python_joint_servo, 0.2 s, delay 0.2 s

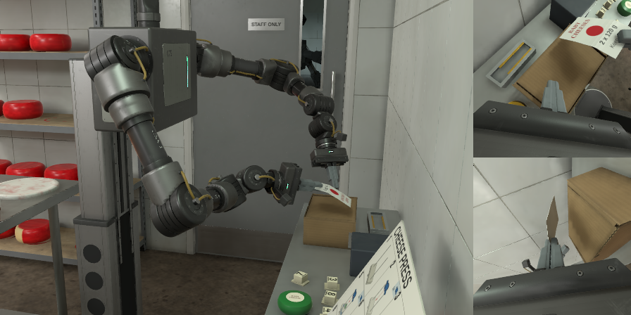R joints 30 17 -81 102 40 -33 -60, 540 43 169, 84 51 -18, -21 0 -98, 0. L joints 78 42 -104 93 -35 -1 -106, 585 184 133, 25 -51 -82, -90 -45 0, 0. Torso joints 891. Base. Camera 622 -1281 571, -23 94 -24, 97 24 0
right.servo_j([0.516, 0.296, -1.417, 1.785, 0.692, -0.576, -1.041])
right.gripper.move(0.000)
left.servo_j([1.365, 0.727, -1.816, 1.631, -0.603, -0.018, -1.848])
left.gripper.move(0.000)
torso.move(0.891)
base.move(0.000, 0.000, 0.000)

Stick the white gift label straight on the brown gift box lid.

right.servo_j([0.520, 0.120, -1.429, 1.618, 0.714, -0.567, -1.066])
left.servo_j([1.366, 0.726, -1.815, 1.637, -0.604, -0.031, -1.843])
